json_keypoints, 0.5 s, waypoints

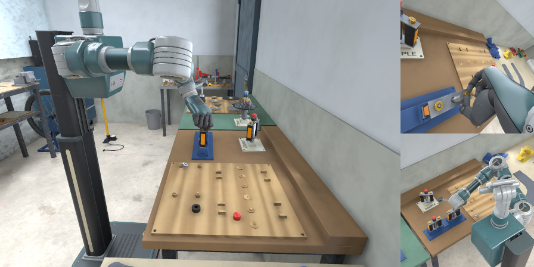R 453 -27 105, 0 -1 -100, 71 -70 0, 1, tips 18 35 106, 18 58 108, 7 44 63, -10 42 56, -22 42 51. Base. Camera 499 -869 440, -6 92 -38, 100 7 1
{"arm": {"points": [452.9, -26.2, 224.8, 445.1, -19.4, 104.7, 460.1, -34.3, 104.8], "thumb": [17.6, 35.0, 106.2], "index": [18.2, 58.2, 108.4], "middle": [6.7, 44.0, 63.4], "ring": [-9.6, 41.8, 56.4], "little": [-21.8, 41.7, 51.2]}, "base": [0.0, 0.0, 0.000]}

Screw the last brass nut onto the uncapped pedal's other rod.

{"arm": {"points": [454.6, -26.2, 224.1, 443.8, -22.8, 104.1, 465.3, -30.9, 104.2], "thumb": [17.7, 33.9, 106.1], "index": [18.2, 59.2, 108.4], "middle": [6.7, 43.4, 64.1], "ring": [-9.7, 41.9, 56.4], "little": [-21.5, 41.6, 51.2]}, "base": [0.2, 0.1, 0.000]}
